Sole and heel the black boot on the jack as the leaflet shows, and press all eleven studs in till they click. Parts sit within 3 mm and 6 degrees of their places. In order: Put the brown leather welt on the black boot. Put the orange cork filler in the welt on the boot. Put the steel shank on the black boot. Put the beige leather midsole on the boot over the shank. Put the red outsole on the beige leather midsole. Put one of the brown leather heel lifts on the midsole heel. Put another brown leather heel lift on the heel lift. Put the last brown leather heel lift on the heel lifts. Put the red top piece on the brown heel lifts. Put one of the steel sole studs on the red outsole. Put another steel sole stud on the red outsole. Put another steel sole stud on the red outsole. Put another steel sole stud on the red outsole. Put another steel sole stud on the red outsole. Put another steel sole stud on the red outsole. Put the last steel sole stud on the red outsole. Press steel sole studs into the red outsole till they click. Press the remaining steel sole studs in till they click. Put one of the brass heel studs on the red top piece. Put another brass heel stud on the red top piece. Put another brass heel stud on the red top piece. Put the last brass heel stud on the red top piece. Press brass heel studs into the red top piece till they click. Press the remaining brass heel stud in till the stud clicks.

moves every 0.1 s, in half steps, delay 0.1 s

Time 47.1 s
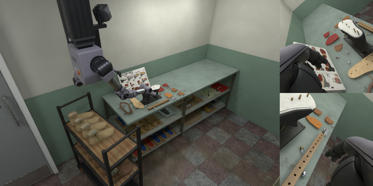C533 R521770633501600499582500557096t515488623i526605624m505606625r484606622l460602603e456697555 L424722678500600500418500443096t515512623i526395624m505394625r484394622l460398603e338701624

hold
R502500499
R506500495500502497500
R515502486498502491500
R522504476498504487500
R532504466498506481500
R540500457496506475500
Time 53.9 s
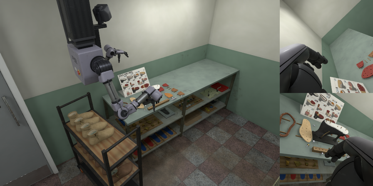C533 R522740563499600504490496599096t515490624i526604625m505604625r489540566l473537559e459700493 L447671698522593530423536447096t515512623i526395624m505394625r484394622l460398603e376701644

R487540515500452503500 L516384518516498485500
R490530513500462503500 L511380512516498485500
R494522509500474503500 L506380508516496485500
R497512502498486501500 L500382503515496483500
L496388501515496483500
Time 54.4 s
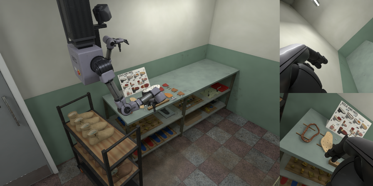C533 R519749566495600504457495590096t515490624i526604625m505604625r489540566l473537559e463701507 L451640702533583544431553451096t515512623i526395624m505394625r484394622l460398603e397690655

R500500500 L493406498513498488500
L493426498510498490500
L494448499507498492500
L497466500
L500484500502500499500
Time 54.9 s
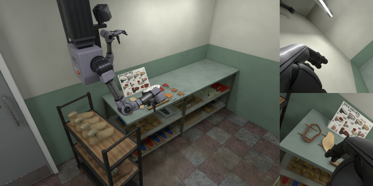C533 R519749566496600503456495590096t515490624i526604625m505604625r489540566l473537559e464701508 L450619702540576552438564455096t515512623i526395624m505394625r484394622l460398603e410678662

hold
hold
hold
hold
B500499503
B500497509
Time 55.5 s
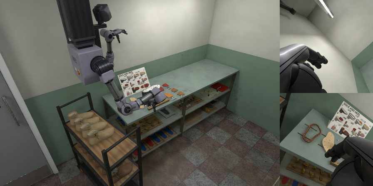C533 R519749566496600503456495590096t515490624i526604625m505604625r489540566l473537559e464701508 L449618702540575553438564455096t515512623i526395624m505394625r484394622l460398603e411677662

B499494517
B499491525
B499488531
B499486538
B499483544
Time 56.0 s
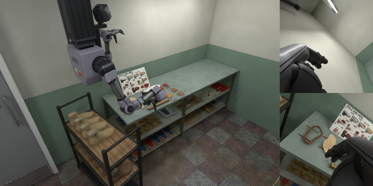C533 R520749572495600503449495586096t515490624i526604625m505604625r489540566l473537559e469701510 L440618703536575555441564451096t515512623i526395624m505394625r484394622l460398603e406677660

B499481551
B499479556
B499477563
B499475567
B499473572
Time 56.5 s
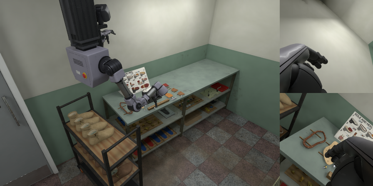C533 R521749591495600501432496573096t515490624i526604625m505604625r489540566l473537559e485701519 L415618700523575562454564439096t515512623i526395624m505394625r484394622l460398603e389677651

B499471577
B499470580
B500470581
B500469583
B500468587
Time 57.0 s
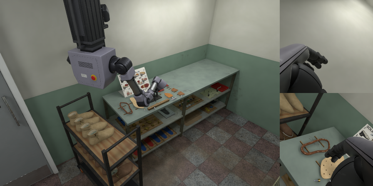C533 R516749614495600500414496550096t515490624i526604625m505604625r489540566l473537559e503701535 L383618688504575566473564428096t515512623i526395624m505394625r484394622l460398603e373677634

B499468588
B499468588
B499467588
B499466590
B499466590
